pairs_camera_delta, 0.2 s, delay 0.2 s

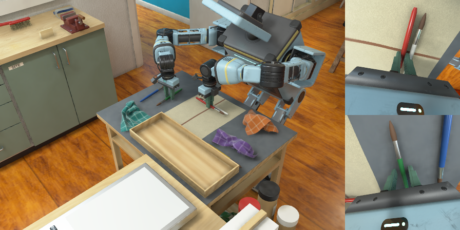R -15 -100 1796, 7 78 62, -74 -38 56, 30. L 185 -52 1688, 6 79 62, 76 -44 48, 11. Base. Camera 1890, -6 -79 -62

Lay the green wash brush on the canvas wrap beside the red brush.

R: position x=+0 y=+0 z=+0 grip=-3 | L: position x=-1 y=+4 z=+2 grip=-2 | base forward=+0 left=+0 turn_left=+0.0
